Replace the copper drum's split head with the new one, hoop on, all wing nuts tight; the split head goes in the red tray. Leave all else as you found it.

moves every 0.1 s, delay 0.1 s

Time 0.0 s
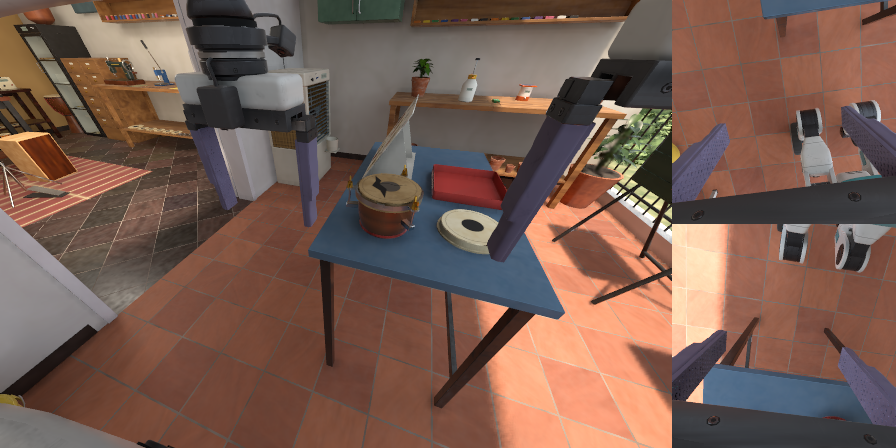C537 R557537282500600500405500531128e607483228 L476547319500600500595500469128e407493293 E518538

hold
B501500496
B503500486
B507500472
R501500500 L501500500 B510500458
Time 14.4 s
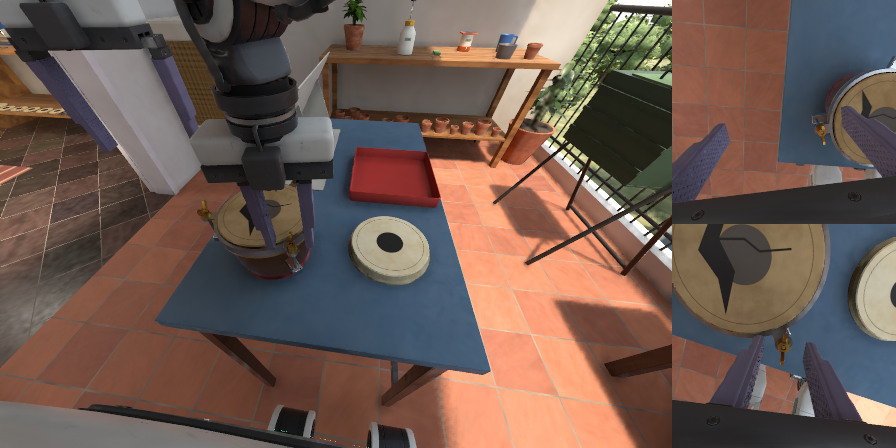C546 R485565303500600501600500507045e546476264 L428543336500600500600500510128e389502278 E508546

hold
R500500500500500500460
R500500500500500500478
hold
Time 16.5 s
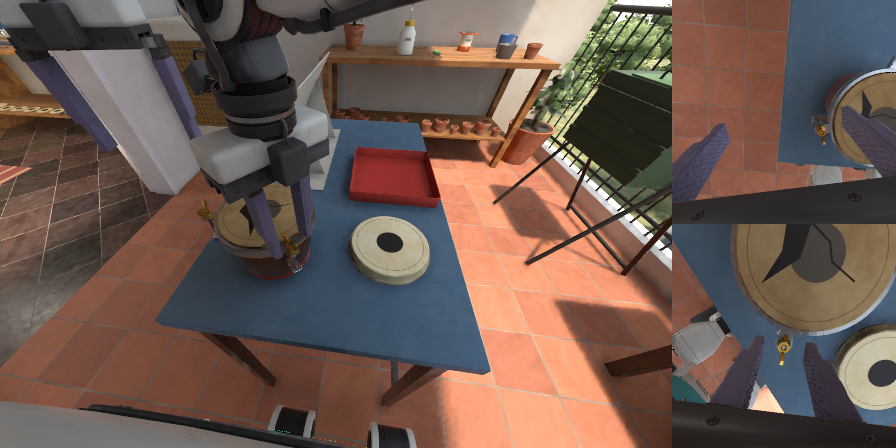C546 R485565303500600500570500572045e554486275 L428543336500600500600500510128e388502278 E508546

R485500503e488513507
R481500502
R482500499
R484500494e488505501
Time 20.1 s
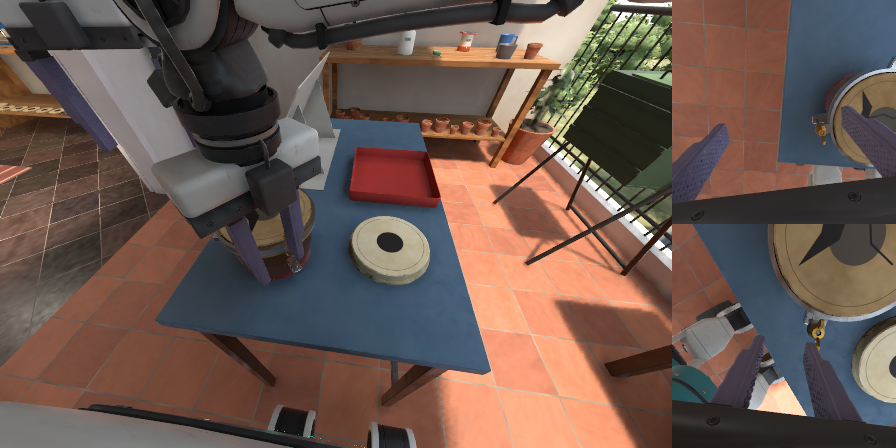C546 R484564293500600501570500572045e558490279 L428543336500600500600500510128e389502278 E508546

R504500504
hold
R499500500
hold
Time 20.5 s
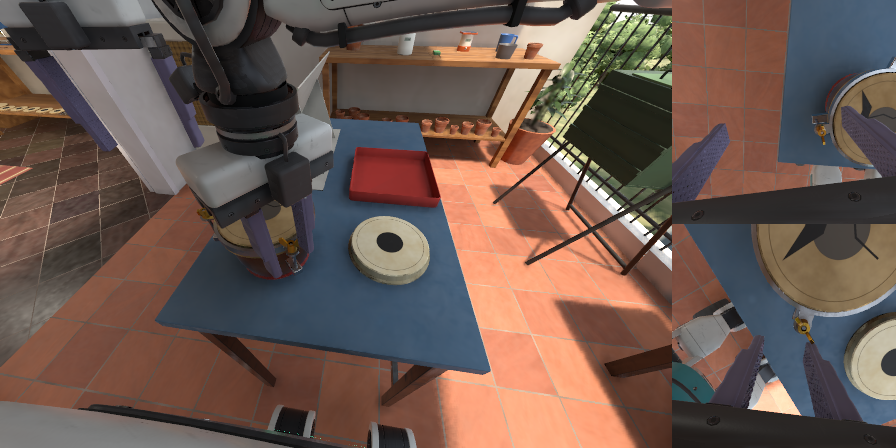C546 R486564295500600500570500572045e560491280 L428543336500600500600500510128e389502278 E508546

hold
R499500507
R498500514
R494500516
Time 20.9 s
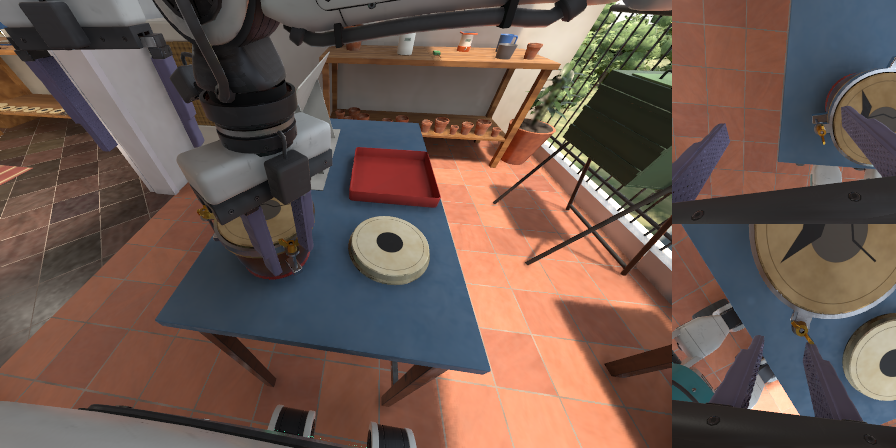C546 R486564298500600500570500572045e558492280 L428542336500600500600500510128e389502278 E508546

R491500513
R488500512
R486500512
R485500507
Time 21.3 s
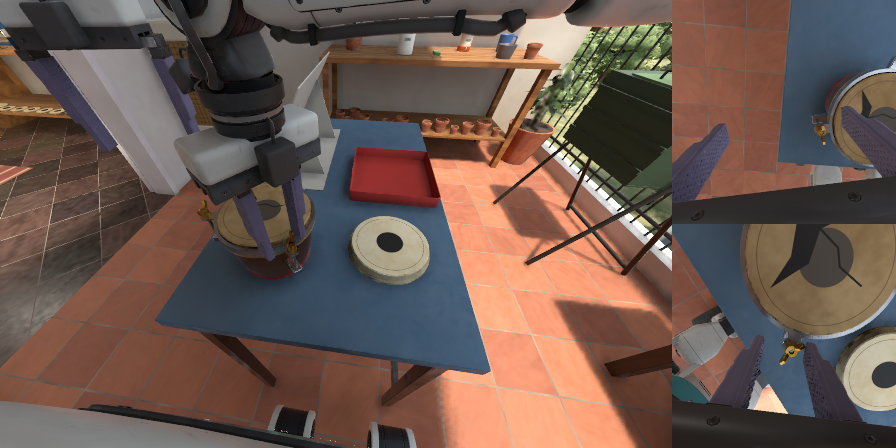C546 R481564304500600500570500572046e553494281 L428543336500600500600500510128e389502278 E508546

R484500500
R485500494
R487500489
R492500485e496493495
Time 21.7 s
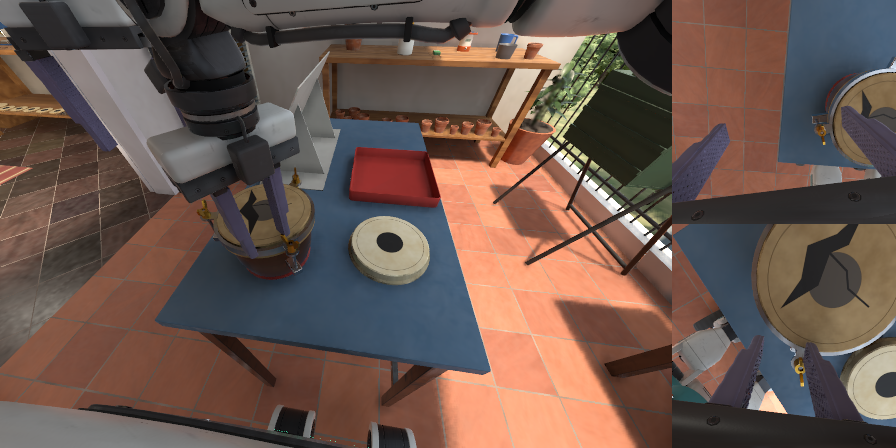C546 R476564303501600500570499572046e548495281 L428543336500600500600500510128e389502278 E508546

R498500482
R504500484
R509499488
R512499488
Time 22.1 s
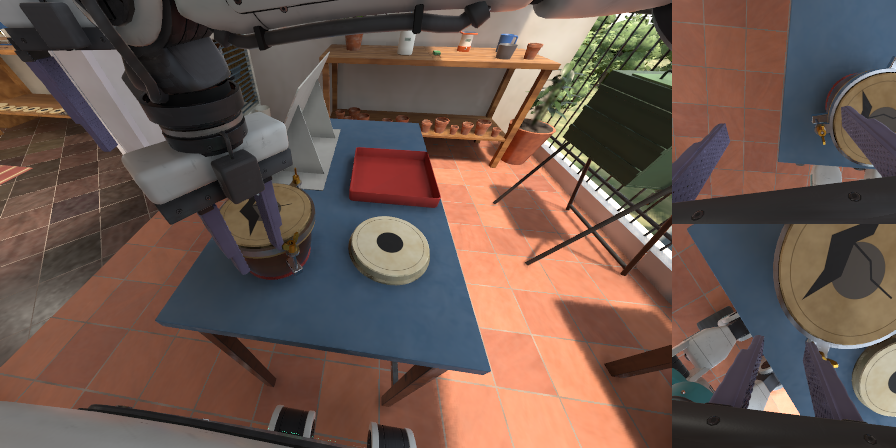C546 R476565296500600501570499572046e548492279 L428543336500600500600500510128e389502278 E508546

R514499487
R516500493
R517500500
R516500506
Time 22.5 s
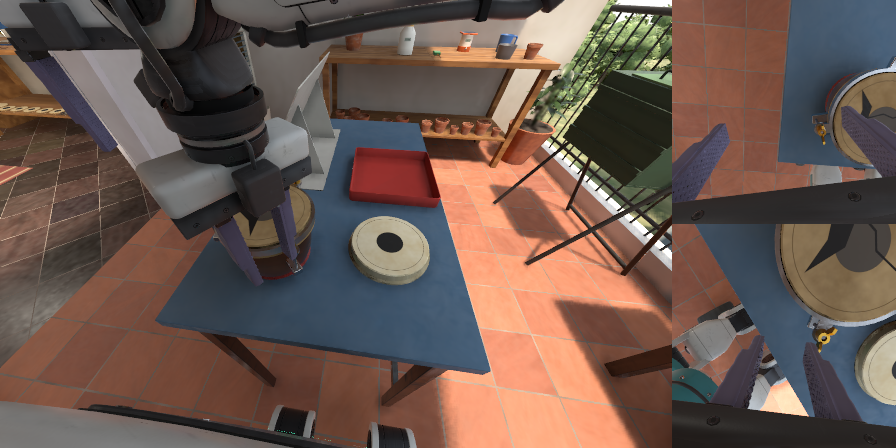C546 R482564293500600501570500572045e555490279 L428543336500600500600500510128e389502278 E508546

R514500511
R509500515
R503500517
R501500514
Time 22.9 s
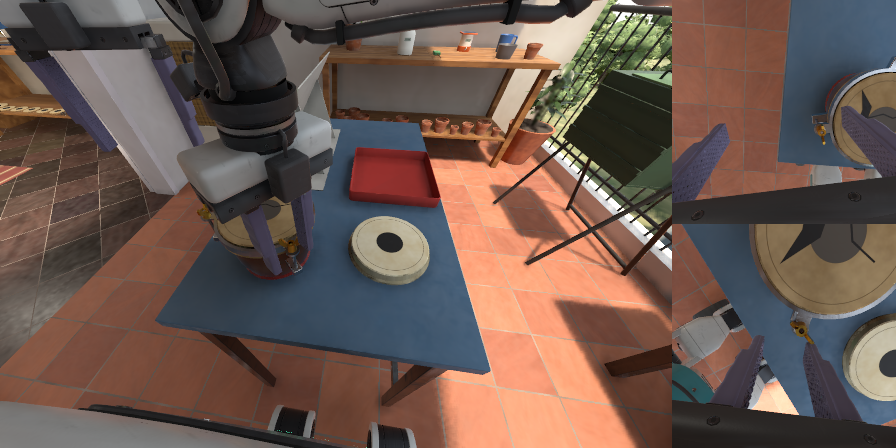C546 R486564297500600500570500572045e559491280 L428543336500600500600500510128e388502278 E508546

R503500511
R500500510
R495500510
R494500506
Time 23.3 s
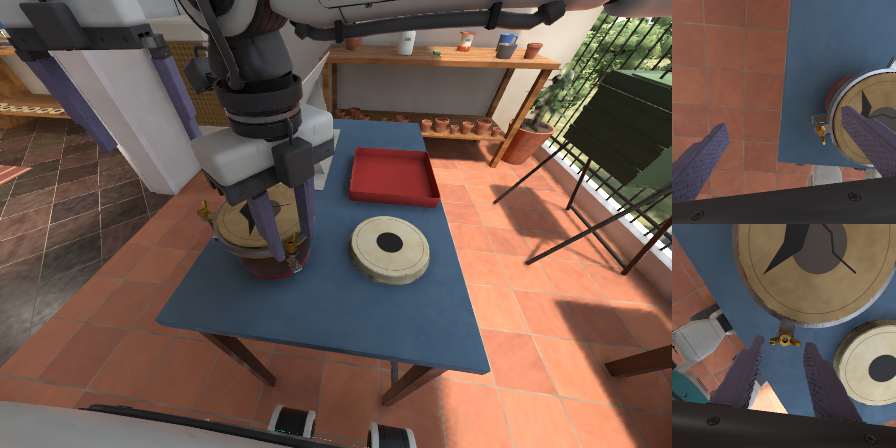C546 R486564303500600500570500572045e557493281 L428543336500600500600500510128e389502278 E508546

hold
R500500500
R500500500500500500460
R500500500500500500460
R500500500500500500460
hold
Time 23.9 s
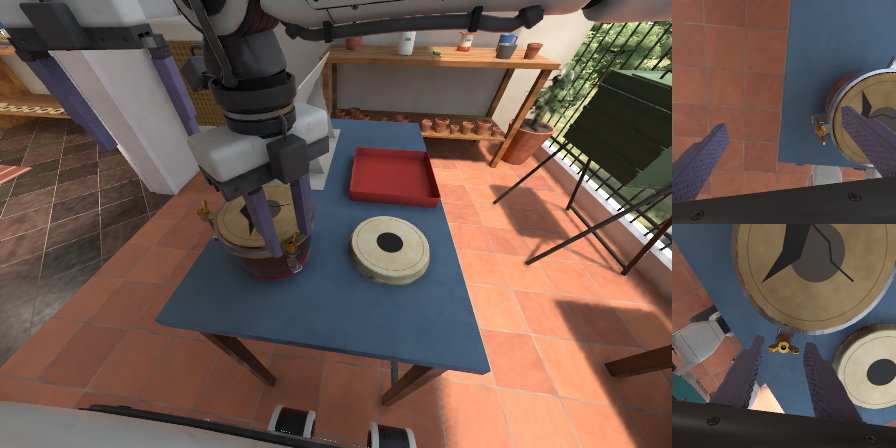C546 R485564303500600500570500572045e557493281 L428543336500600500600500510128e389502278 E508546

hold
R500500500500500500490
R500500500500497500490
R500500500500478500490
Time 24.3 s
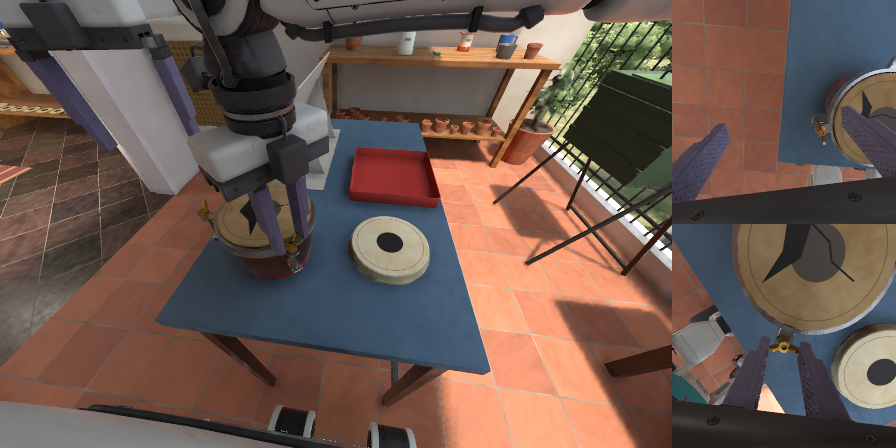C546 R485564303500600500569500572033e557493281 L428543336500600500600500510128e389502278 E508546

R500500500500458500500
R500500500500450500500
R500500500500448500500
R500500500500448500500e502510505
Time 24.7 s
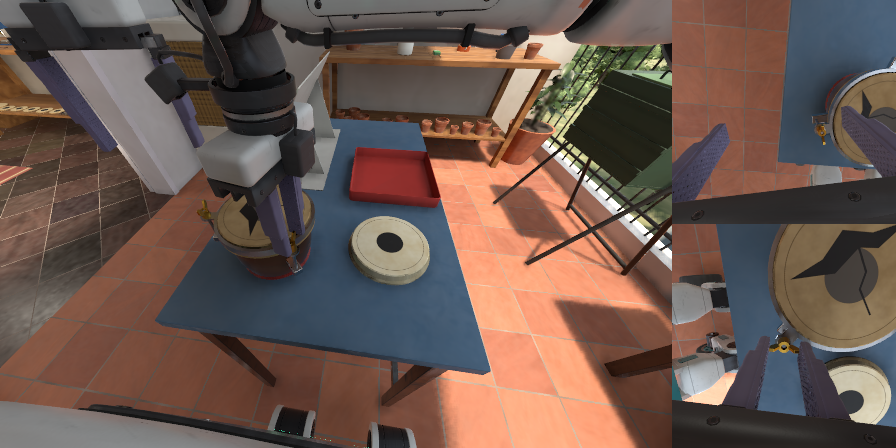C546 R485564303500600500516500599033e558498284 L428543336500600500600500510128e389502278 E508546

R500500500500448500500
R500500500500448500500
R500500500499452500500
R500498500500470500500
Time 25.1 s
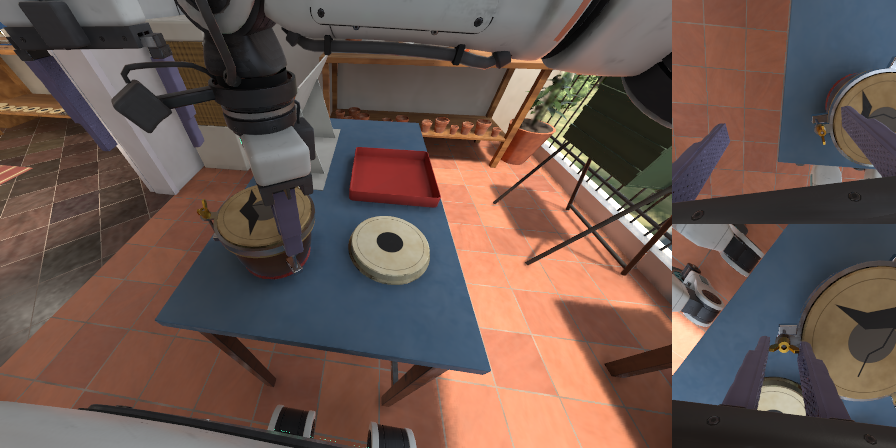C546 R485564303500600500442500581033e558503287 L428542336500600500600500510128e389502278 E508546

R500495500500489500500
R500492500
R499491500
R500493500
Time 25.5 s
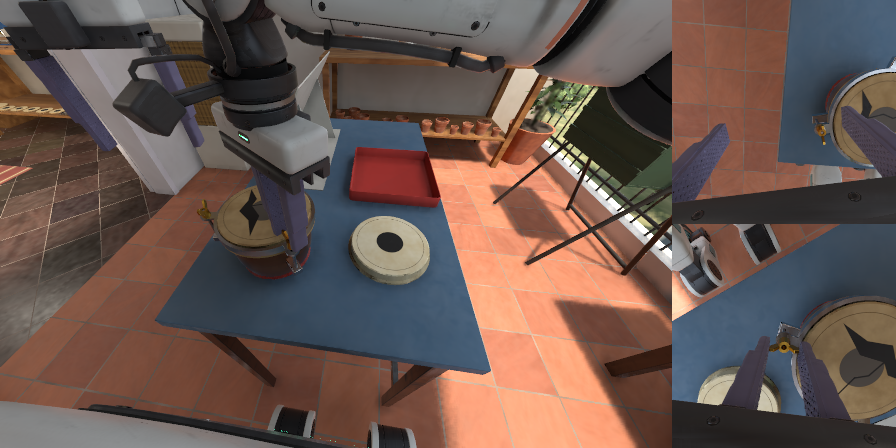C546 R485562303500600500428500570033e558503287 L428542336500600500600500510128e389502278 E508546

hold
R500500500
hold
hold
hold
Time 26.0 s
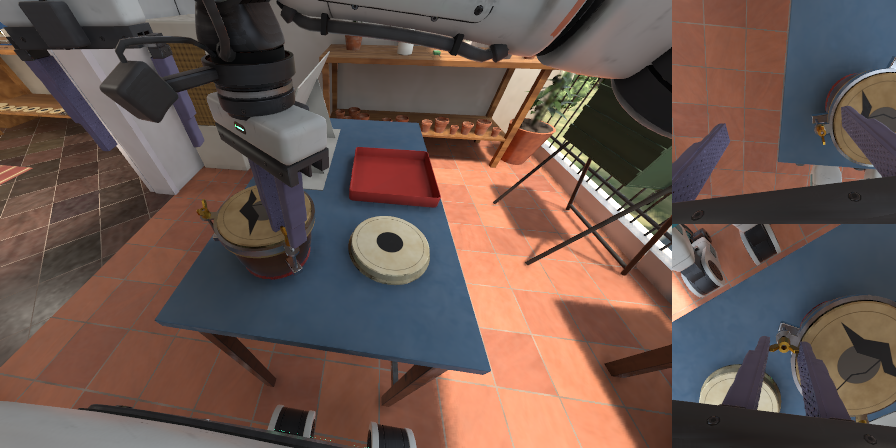C546 R485560303500600500428500570033e558502286 L428542336500600500600500510128e389502278 E508546

R501490499500501500500 L510502502500500500460
R502482497500505500500 L521505505500500500460
R508485489500521500500 L534508508500500500460
R514494482500538500500e516482491 L542510510
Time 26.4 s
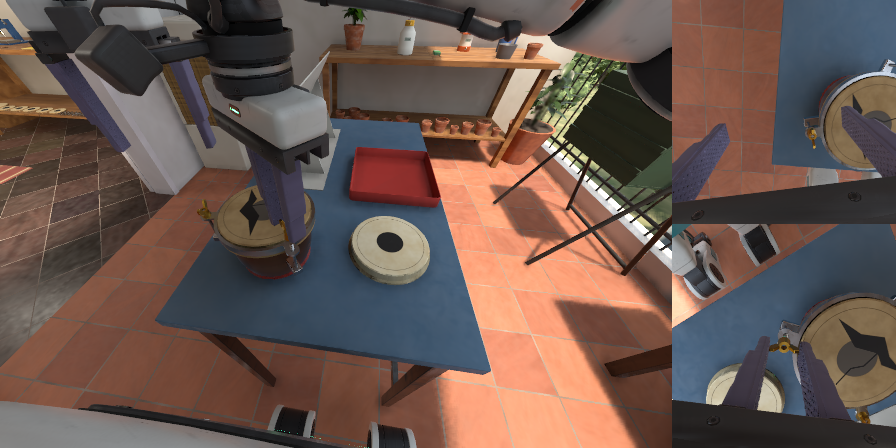C546 R486556302500600500434500575033e558500285 L434544338500600500600500510128e391501280 E508546

R517499478500546500500 L546511511500500500460
R516500477499547500500 L547511511500500500460
R515506479499544500500 L547511511500500499463
R512513482499537500500 L547511511
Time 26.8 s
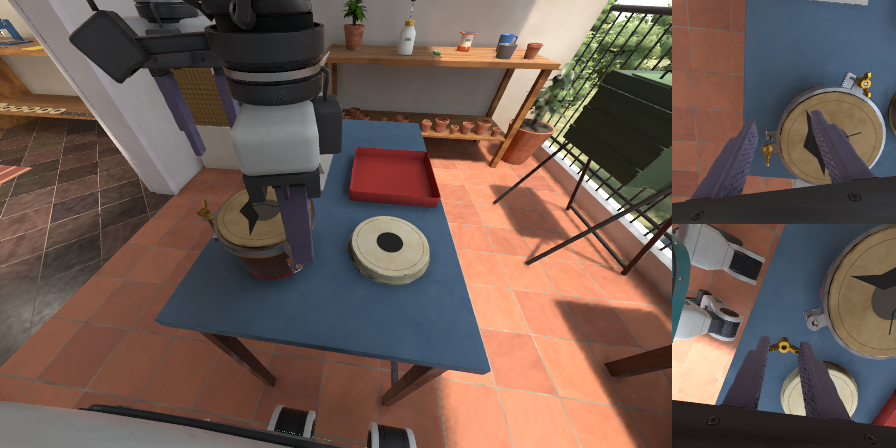C546 R493555293500600500495499600033e566493281 L454549342499600499599501510051e402500289 E508546

R507528489500522500500 L546511511
R503542496 L545511511e536498515
R501550499499501500500e499515510 L540512510
R500551500 L533512509
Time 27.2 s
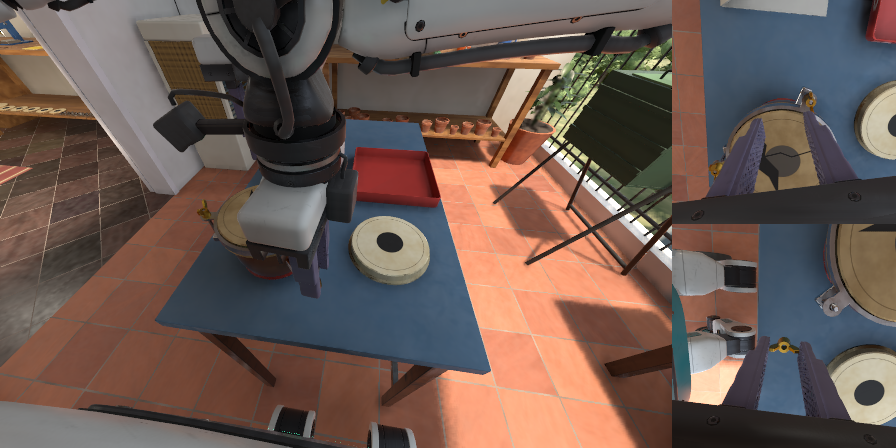C546 R495569289500600500522500598033e570493281 L474553347500600499599500510045e418499297 E508546

R499548500 L519514505
R500544500 L507515502
R500533500 L501510500
R500521500
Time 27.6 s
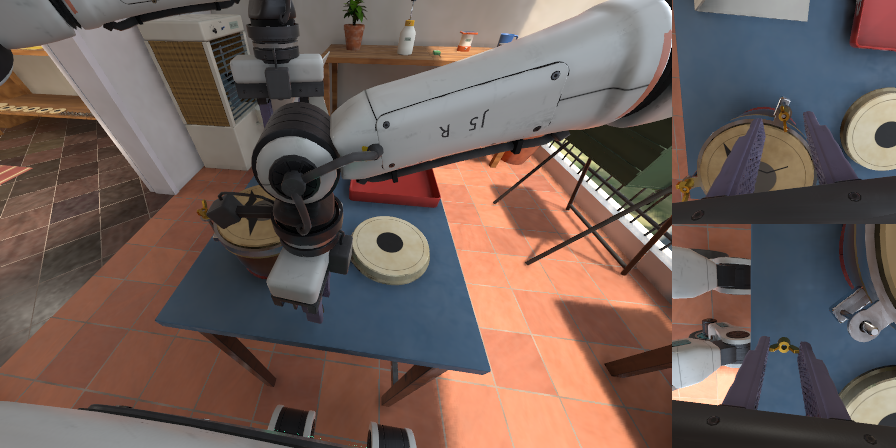C546 R496590289500600500522500598033e568501285 L481560349500600499599500510045e425501300 E508546

R500513500
R500509500
hold
R500501500
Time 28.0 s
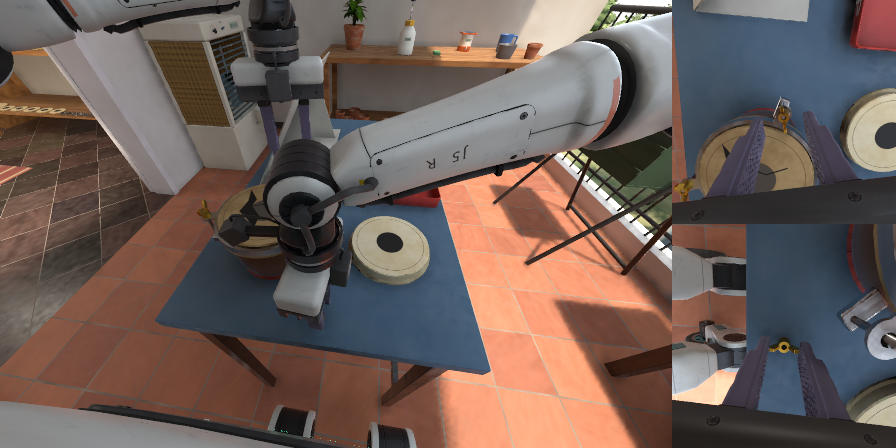C546 R495595289500600500522500598033e567504287 L481560349500600500599500510045e425502300 E508546

hold
hold
L500506500
L499511500500499501500
L499512500
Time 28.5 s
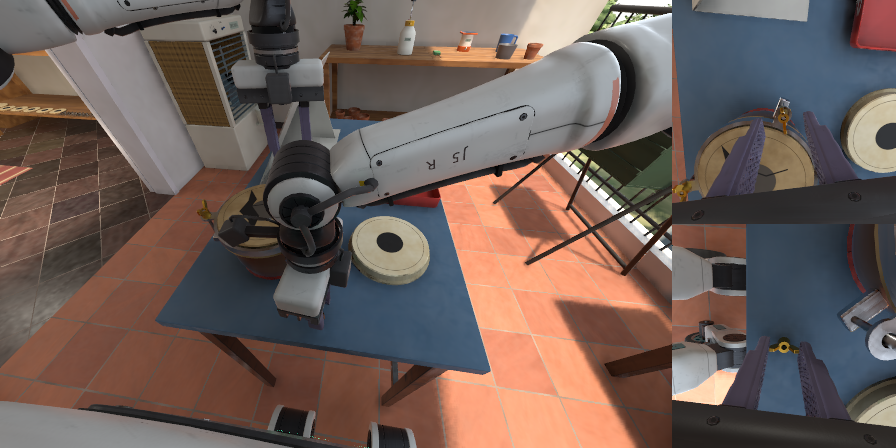C546 R495595289500600500522500598033e567504287 L481561349500600500599500510045e424502300 E508546

L500510501
L500507501
hold
hold
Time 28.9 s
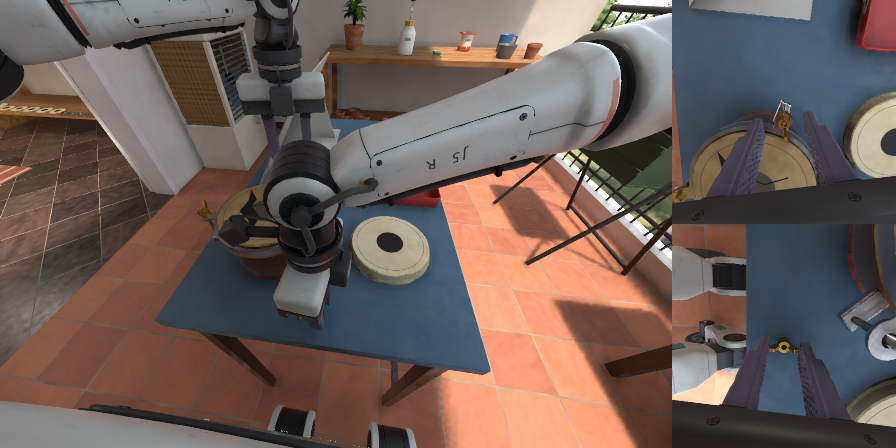C546 R495595289500600500522500598033e567504287 L481565349499600500599501511045e424504301 E508546

L500500500500500500460
L500500500500500500460
L500500500500500500460
L500500500500500500463
hold
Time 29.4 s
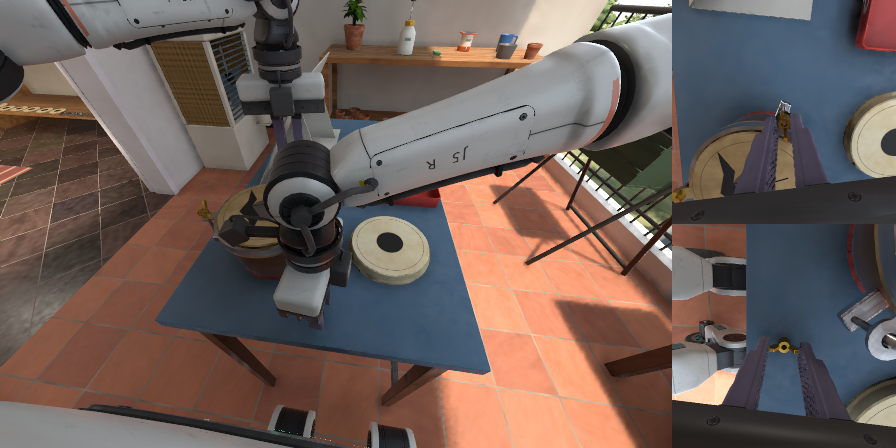C546 R495595289500600500522500598033e567504287 L481565349500600500599500511004e424504301 E508546

hold
hold
hold
L500500500500497500500
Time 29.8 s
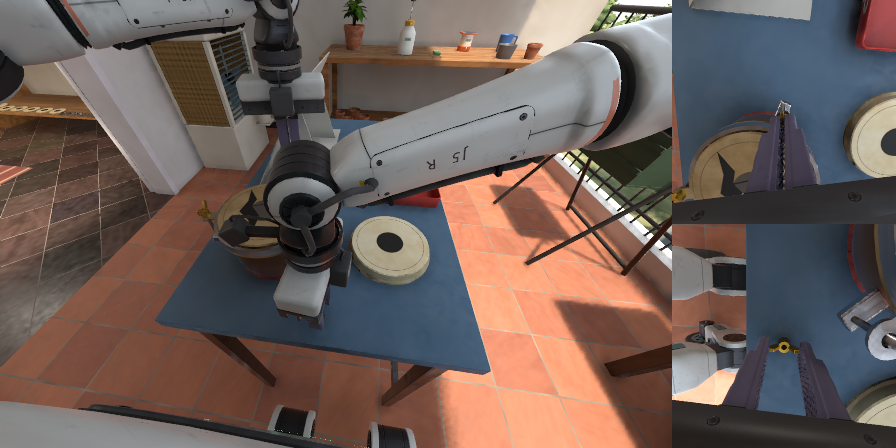C546 R495595289500600500522500598033e567504287 L481565349500600500599500511003e424504301 E508546

L500500500500480500500
L500500500501461500500
L500500500501453500500e501492496
L500500500500455500540
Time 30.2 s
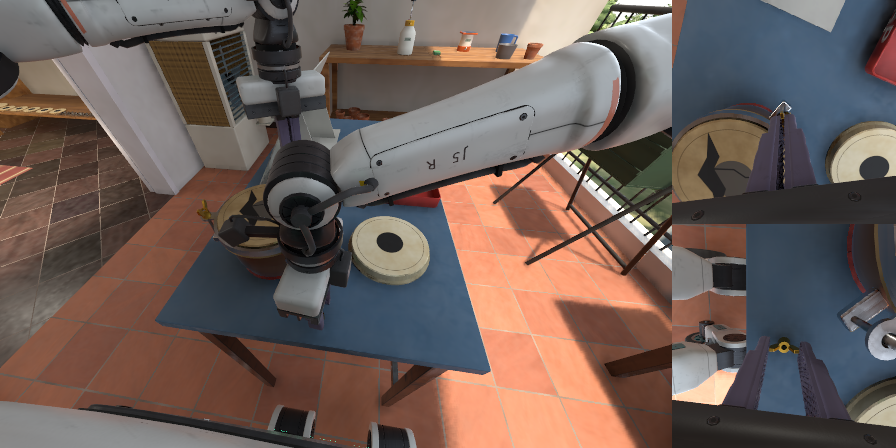C546 R495595289500600500522500598033e567504287 L481565349500600500588500548003e424503301 E508546

L500500500500472500540
L500500500501490500540
L500500500500498500540
L500500500500500501540
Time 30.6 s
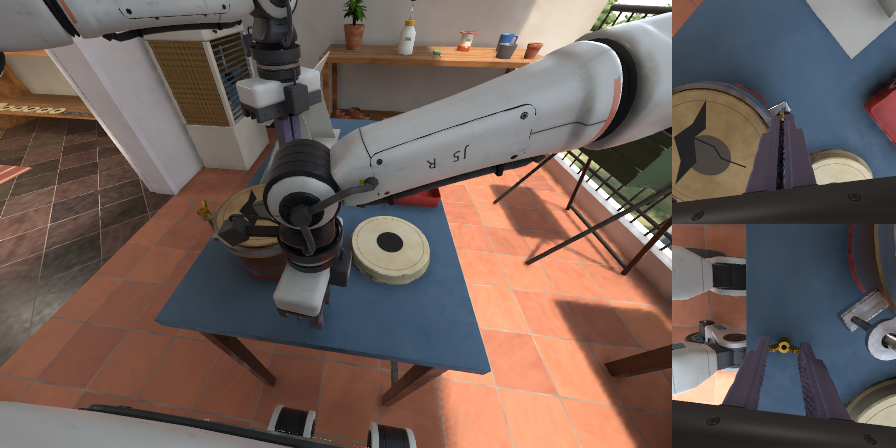C546 R495595289500600500522500598033e567504287 L481565349500600500566500575022e424501300 E508546

L500500500500500500523
hold
hold
L499500500
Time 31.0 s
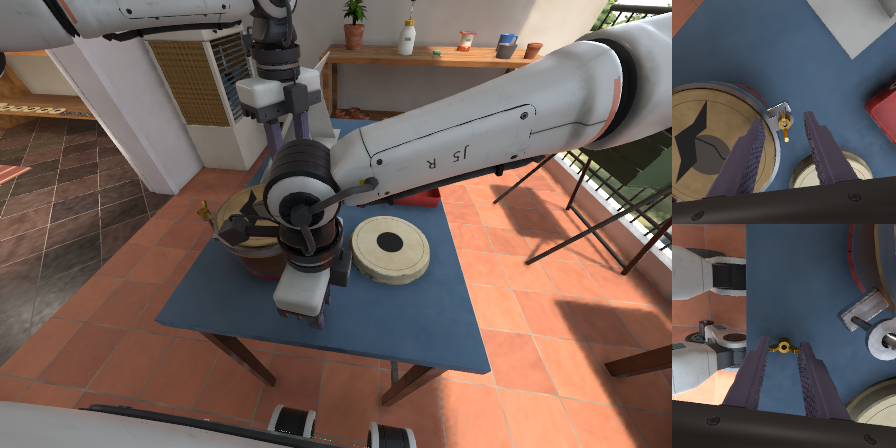C546 R496595289500600500522500598033e567504287 L481565349500600500566500575045e424501300 E508546

L492500502
L484500503
L481500501
L482499498
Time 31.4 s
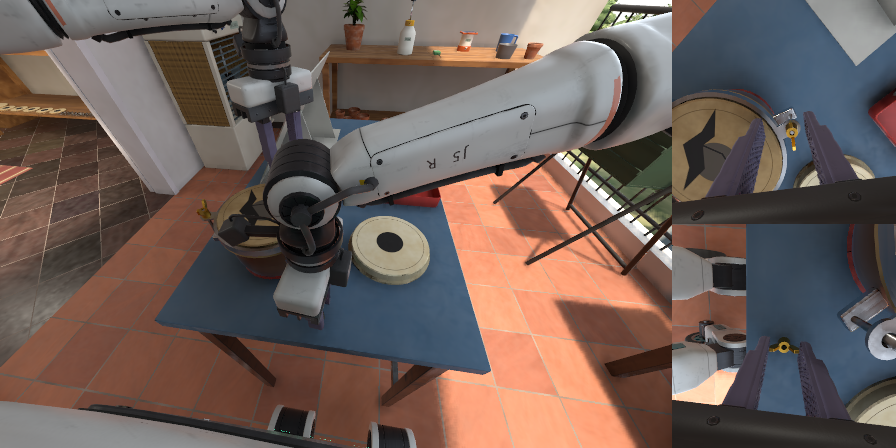C546 R495595289500600500522500598033e567504287 L476565350500600500566500575045e422501299 E508546

L485499493
L488500489
L493500485500500501500
L499500483e493494494
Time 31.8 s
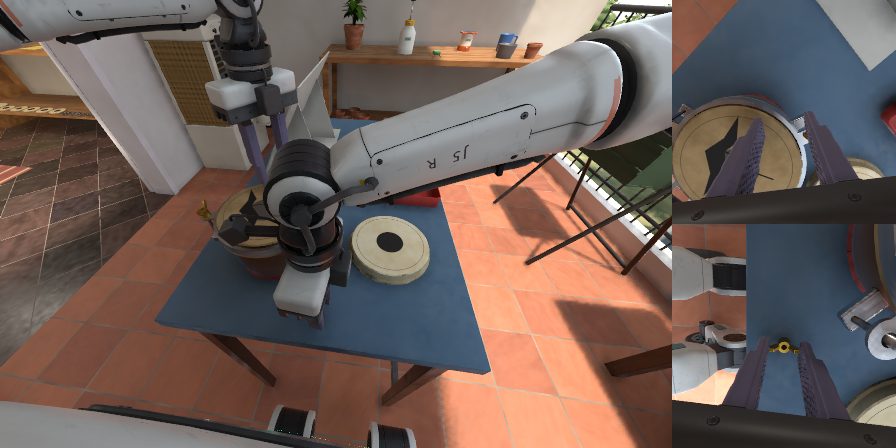C546 R495595289500600500522500598033e567504287 L470565346500600500566499575045e415501297 E508546

L506500485
L510500488
L513500488
L515500487
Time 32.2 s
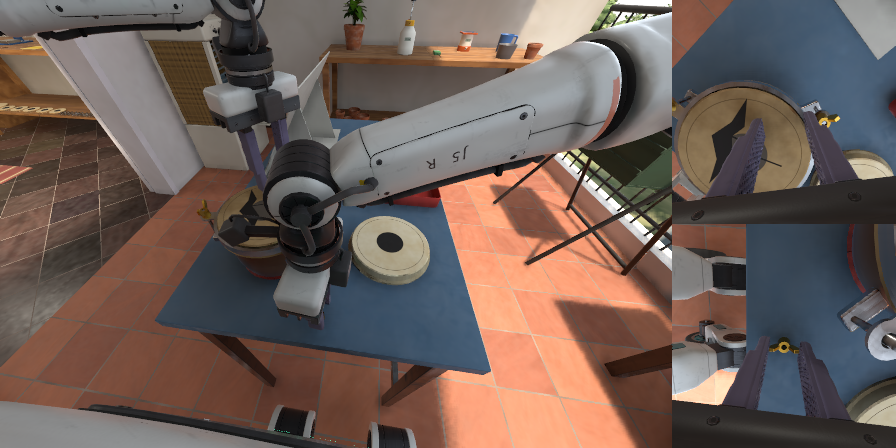C546 R496595289500600500522500598033e567504287 L473565341500600501566500575045e413499295 E508546

L516499493
L516500500
L516500507
L513500512
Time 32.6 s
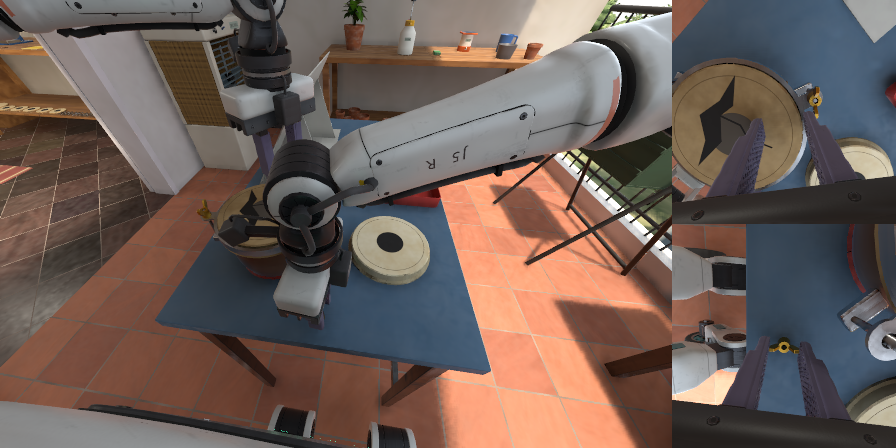C546 R496595289500600500522500598033e567504287 L479565339499600500566500575045e417498296 E508546

L507500515
L501500517
L494500515
L490500513
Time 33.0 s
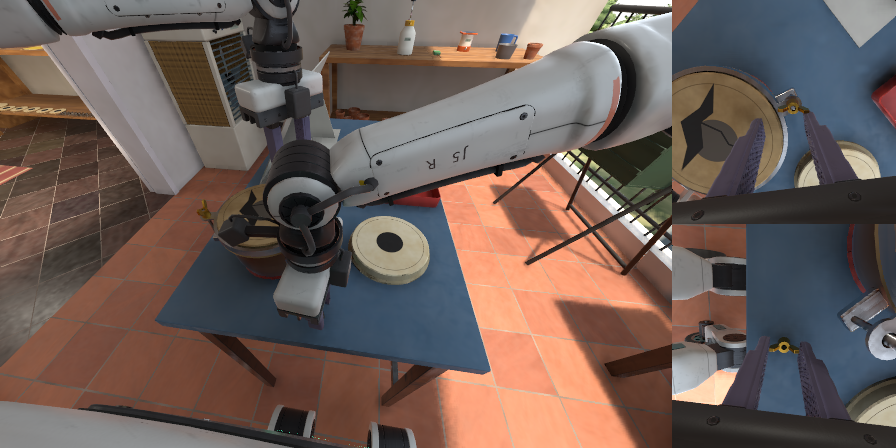C546 R495595289500600500522500598033e567504287 L482565345500600499567501575045e422500299 E508546

L487500513
L485500512
L484500506e492498497
L484500499
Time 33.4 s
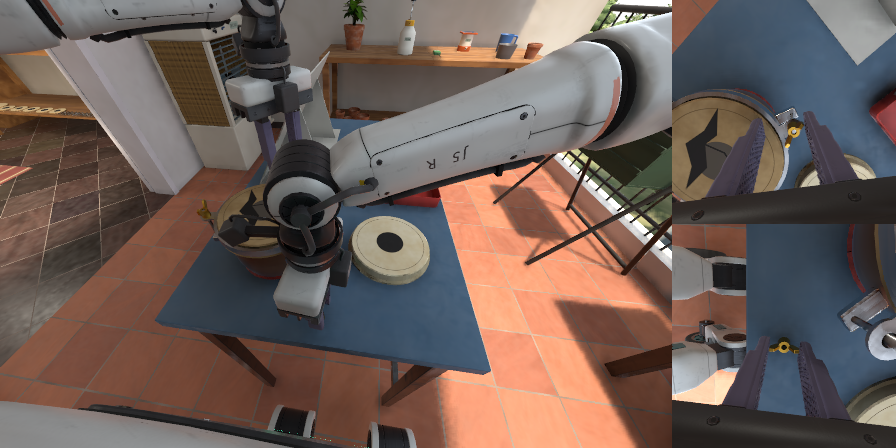C546 R495595289500600500522500598033e567504287 L476564350500600500567500575045e421501299 E508546

L485500493
L487500489
L492500485
L499500483
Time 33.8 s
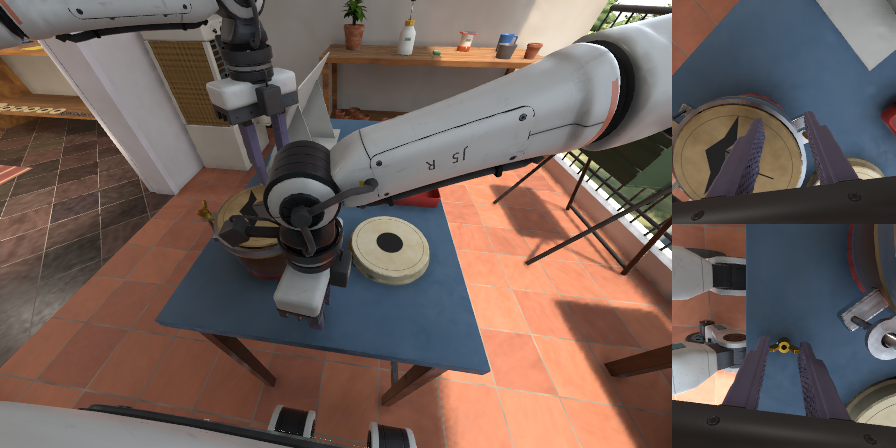C546 R496595289500600500522500598033e567504287 L470565345500600500566500575045e414500296 E508546

L506500485
L510499488
L513500488
L515500488
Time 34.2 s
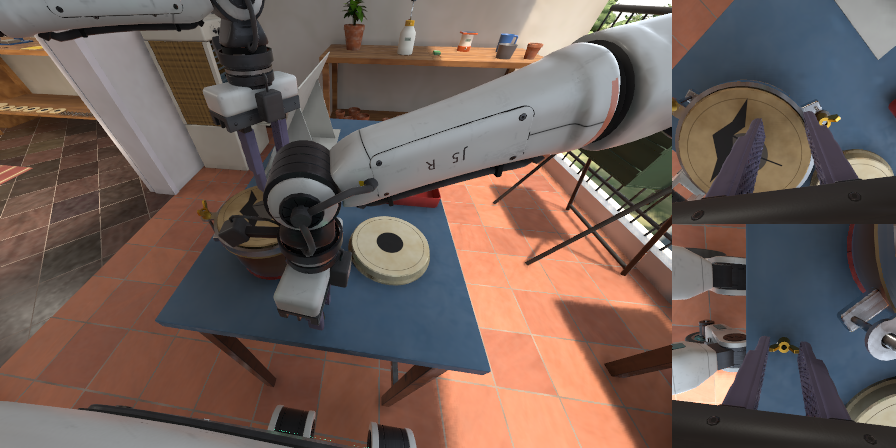C546 R496595289500600500522500598033e567504287 L474565340500600501566500575045e414499295 E508546

L516500493
L516500500
L516500506
L514500510
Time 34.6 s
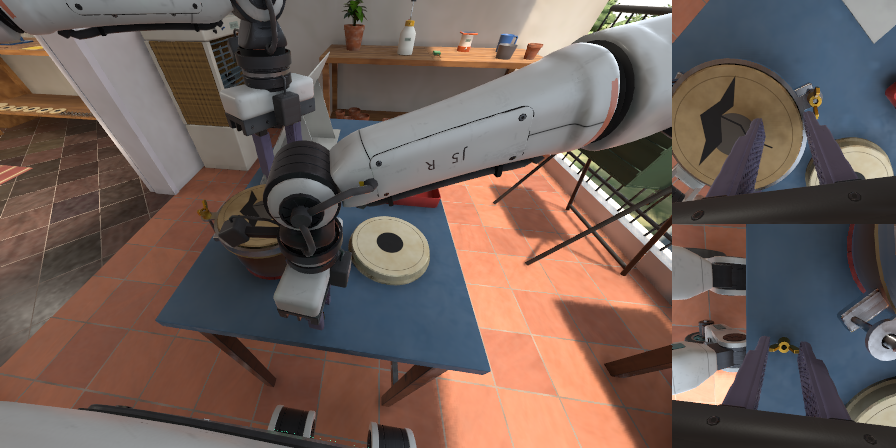C546 R496595289500600500522500598033e567504287 L480565339499600500566501575045e419499297 E508546

L509500508
hold
hold
hold
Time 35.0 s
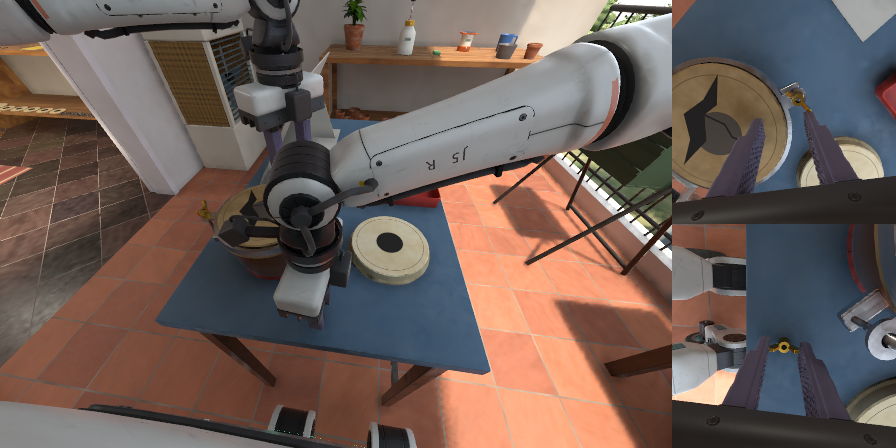C546 R495595289500600500522500598033e567504287 L482565341500600500566500575045e421499298 E508546

L499500507
L497500514
L494500516
L490500513e500500500
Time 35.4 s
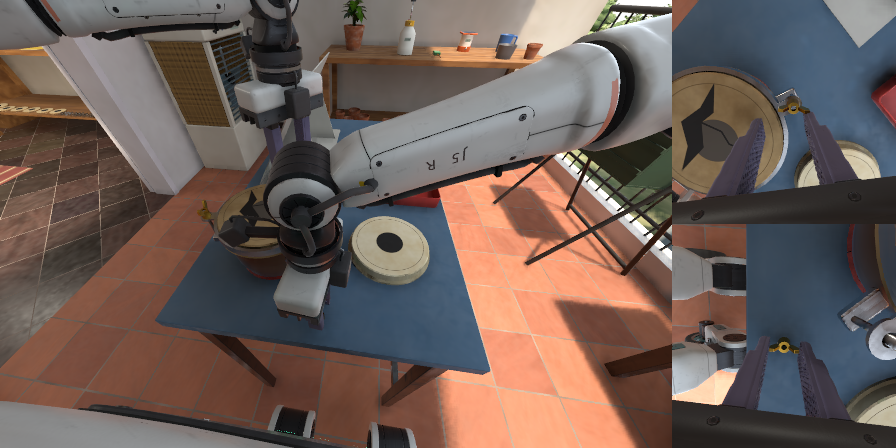C546 R495595289500600500522500598033e567504287 L481565345500600500567500575045e422500299 E508546

L488500512e498499499
L486500512
L485500507
L484500500
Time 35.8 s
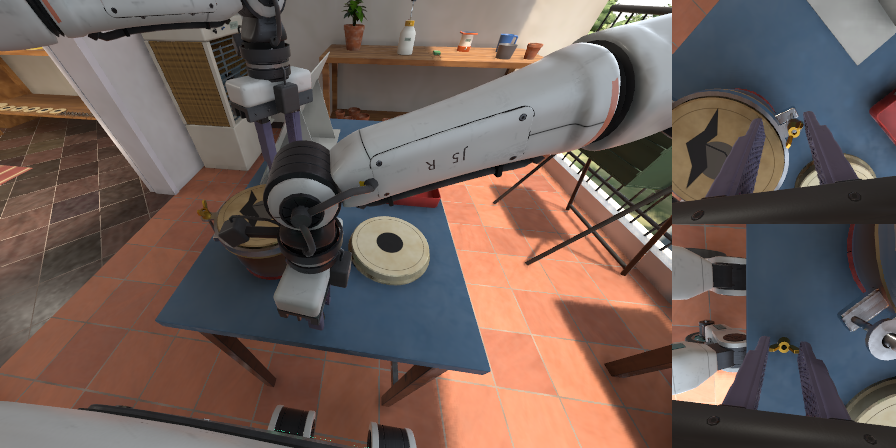C546 R495595289500600500522500598033e567504287 L475565350500600500567500575045e420501299 E508546

L484499493
L487499488
L493500485
L500500483
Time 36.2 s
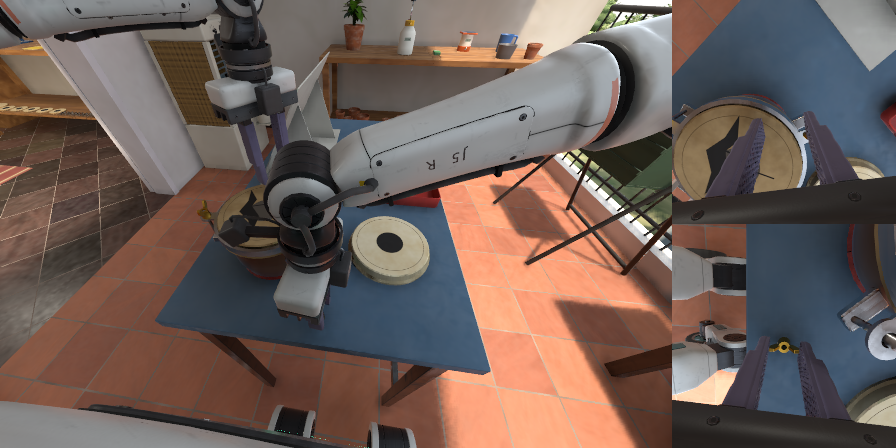C546 R495595289500600500522500598033e567504287 L470564346500600500566500575045e415501297 E508546

L506500485
L510500488
L512500488
L515500488
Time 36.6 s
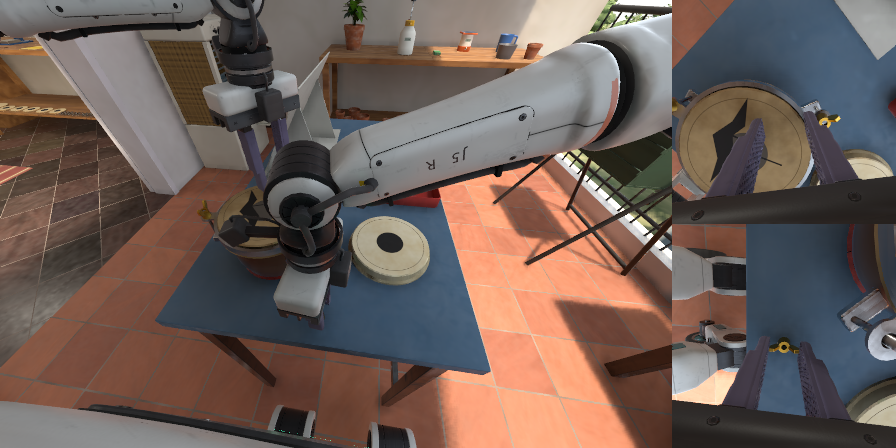C546 R496595289500600500522500598033e567504287 L473564341500600501566500575045e413500295 E508546

L517499493
L517500500
L515500507
L513500511e516499505
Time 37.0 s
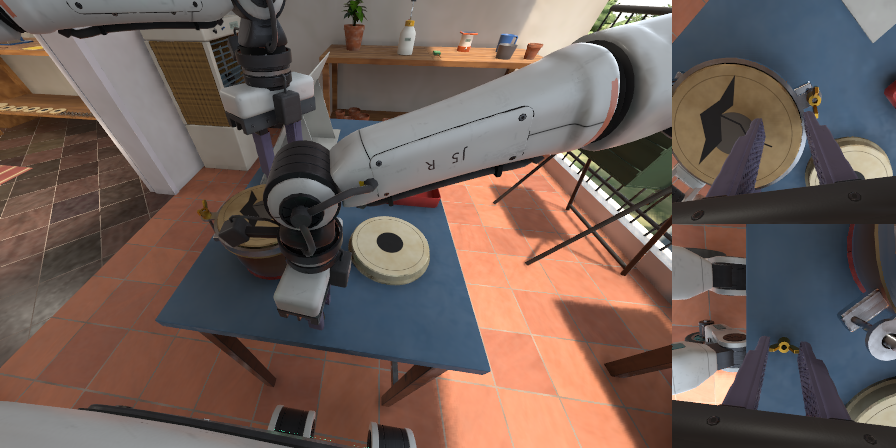C546 R496595289500600500522500598033e567504287 L479564339499600500566500575045e417499296 E508546

L508500515e514500504
L502500517
L501500514
L503500511
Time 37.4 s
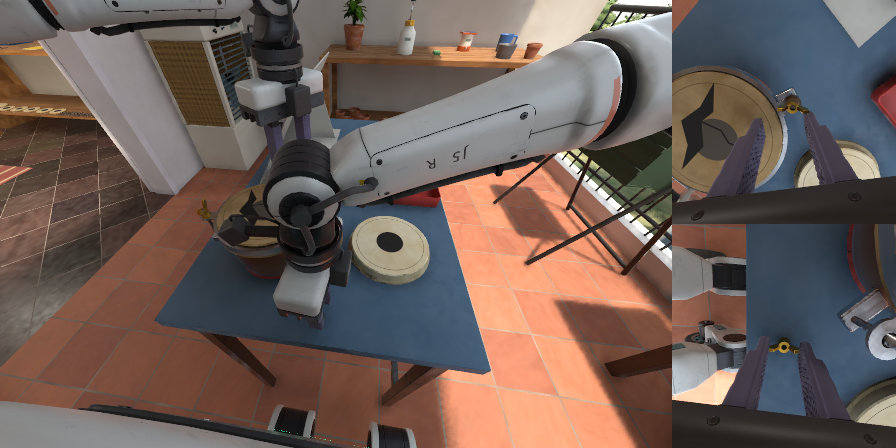C546 R495595289500600500522500598033e567504287 L482564345500600499567501575045e423499298 E508546

L499500510
L494500510
L494500507
hold
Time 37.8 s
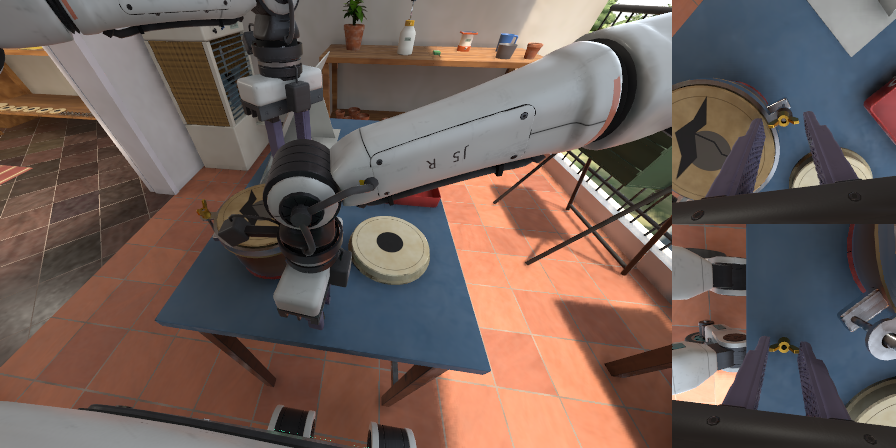C546 R495595289500600500522500598033e567504287 L481564349500600500567500575045e425500300 E508546

hold
L500500499500500500460
L500500500500500500460
L500500500500500500460
L500500500500500500461
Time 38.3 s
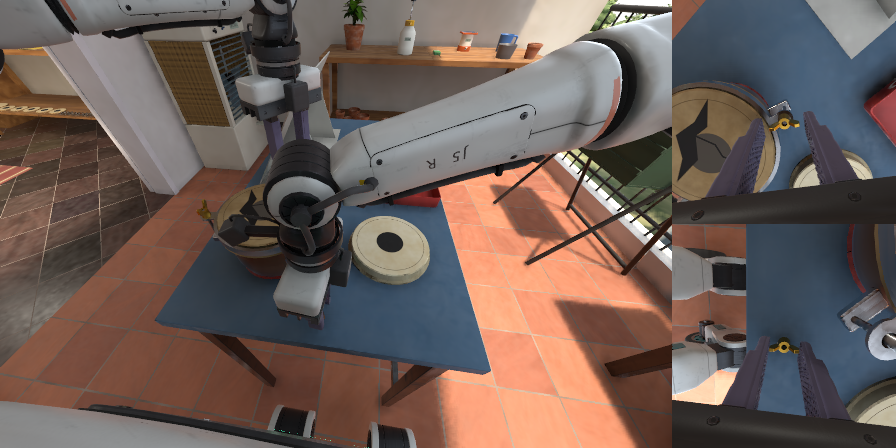C546 R495595289500600500522500598033e567504287 L481564349500600500567500575034e425500300 E508546

hold
hold
L500500500500497500500
L500500500500479500500
L500500500500459500500
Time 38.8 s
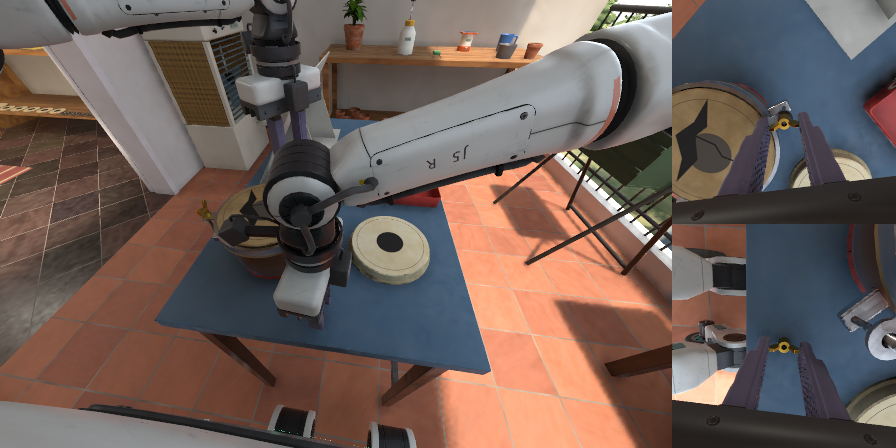C546 R495595289500600500522500598033e567504287 L481564349500600500565500576033e425500300 E508546

L500500500500449500500e503490496
L500500500500448500500
L500500500500448500500
L500500500500448500500
